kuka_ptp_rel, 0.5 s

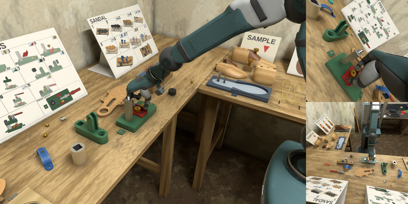R joints 0 20 111 11 -14, 617 3 63, 3 -14 -99, 98 18 0, 17, tips 15 24 124, 15 69 125, 7 44 74. Torso joints 484. Base. Camera 216 602 554, 41 -73 -55, -86 -51 3

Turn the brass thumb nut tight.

PTP_REL {A1 0.12, A2 2.64, A3 -0.83, A4 -1.85, A5 -2.59}
GRIP(17.6)
